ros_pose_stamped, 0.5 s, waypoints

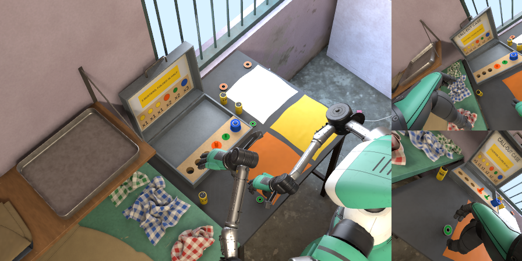R 434 -8 50, -1 0 -100, 100 -4 -1, 52, tips 15 13 124, 23 80 126, 6 80 125, -10 40 66, -21 39 59. L 512 124 395, 0 0 -100, -100 0 0, 96, tips 15 12 123, 21 -106 124, 4 -106 125, -13 -107 122, -28 -104 102. Base. Camera 37 689 1751, 39 -39 -83, -80 -59 -10
right_pose: {position: {x: 0.4342, y: -0.0083, z: 0.0500}, orientation: {x: -0.723, y: -0.691, z: 0.002, w: 0.002}}
right_gripper: {position: 0.0519}
right_thumb: {thumb_x: 0.0151, thumb_y: 0.0133, thumb_z: 0.1244}
right_index: {index_x: 0.0234, index_y: 0.0800, index_z: 0.1255}
right_middle: {middle_x: 0.0064, middle_y: 0.0803, middle_z: 0.1251}
right_ring: {ring_x: -0.0098, ring_y: 0.0400, ring_z: 0.0656}
right_little: {little_x: -0.0212, little_y: 0.0395, little_z: 0.0591}
left_pose: {position: {x: 0.5123, y: 0.1244, z: 0.3947}, orientation: {x: 0.707, y: -0.707, z: -0.001, w: 0.001}}
left_gripper: {position: 0.0960}
left_thumb: {thumb_x: 0.0151, thumb_y: 0.0120, thumb_z: 0.1231}
left_index: {index_x: 0.0211, index_y: -0.1056, index_z: 0.1242}
left_middle: {middle_x: 0.0040, middle_y: -0.1062, middle_z: 0.1253}
left_ring: {ring_x: -0.0125, ring_y: -0.1069, ring_z: 0.1215}
left_little: {little_x: -0.0281, little_y: -0.1044, little_z: 0.1022}
base: {forward: 0.0000, left: 0.0000, turn_left: 0.000}

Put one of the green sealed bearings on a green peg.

right_pose: {position: {x: 0.4357, y: -0.0073, z: 0.0128}, orientation: {x: -0.722, y: -0.692, z: 0.003, w: 0.003}}
right_gripper: {position: 0.0521}
right_thumb: {thumb_x: 0.0152, thumb_y: 0.0130, thumb_z: 0.1244}
right_index: {index_x: 0.0234, index_y: 0.0801, index_z: 0.1255}
right_middle: {middle_x: 0.0064, middle_y: 0.0796, middle_z: 0.1251}
right_ring: {ring_x: -0.0098, ring_y: 0.0400, ring_z: 0.0657}
right_little: {little_x: -0.0210, little_y: 0.0395, little_z: 0.0591}
left_pose: {position: {x: 0.5124, y: 0.1243, z: 0.3948}, orientation: {x: 0.707, y: -0.707, z: 0.000, w: 0.001}}
